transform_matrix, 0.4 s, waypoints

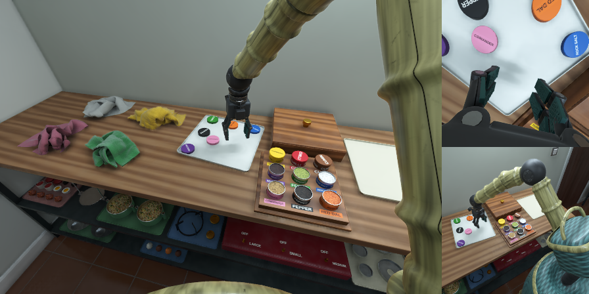R 767 -48 904, 0 -1 -100, 17 -99 1, 71. Base. Head 1 41. Camera 134 2 1382, 75 2 -66, 2 -100 0
matrix: 0.986 0.170 -0.003 0.767 0.169 -0.985 -0.009 -0.048 -0.005 0.008 -1.000 0.904; gripper: 0.071
base: 0.000 0.000 0.000
head: 0.021 0.719

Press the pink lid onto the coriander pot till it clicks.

matrix: 0.947 0.321 0.002 0.810 0.321 -0.947 0.000 0.046 0.002 0.000 -1.000 0.876
